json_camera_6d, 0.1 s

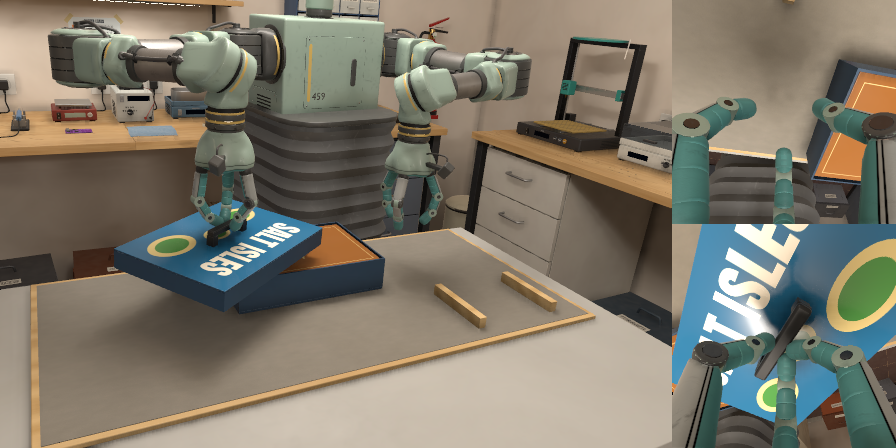R -179 -6 936, -7 93 35, -89 -22 41, 9, tips 0 -18 146, 7 7 143, -7 7 143. L 133 -14 1115, -6 93 35, -40 30 -87, 59, tips 0 38 147, 32 -19 147, -33 -19 147. Base. Camera 501, 6 -93 -36
{"right": {"position": [-0.179, -0.006, 0.936], "rotation": [-0.456, 0.283, -0.844, -0.888, -0.215, 0.407], "gripper": 0.009, "thumb": [0.000, -0.018, 0.146], "index": [0.007, 0.007, 0.143], "middle": [-0.007, 0.007, 0.143]}, "left": {"position": [0.133, -0.014, 1.115], "rotation": [0.914, 0.194, -0.356, -0.401, 0.300, -0.866], "gripper": 0.059, "thumb": [0.000, 0.038, 0.147], "index": [0.032, -0.019, 0.147], "middle": [-0.033, -0.019, 0.147]}, "base": [0.000, 0.000, 0.000]}

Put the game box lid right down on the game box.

{"right": {"position": [-0.154, -0.014, 0.963], "rotation": [-0.610, 0.240, -0.755, -0.789, -0.266, 0.553], "gripper": 0.000, "thumb": [0.000, -0.005, 0.140], "index": [0.002, 0.001, 0.138], "middle": [-0.002, -0.001, 0.139]}, "left": {"position": [0.133, -0.015, 1.115], "rotation": [0.914, 0.194, -0.356, -0.401, 0.299, -0.866], "gripper": 0.059, "thumb": [0.000, 0.038, 0.147], "index": [0.033, -0.018, 0.147], "middle": [-0.033, -0.019, 0.147]}, "base": [0.000, 0.000, 0.000]}
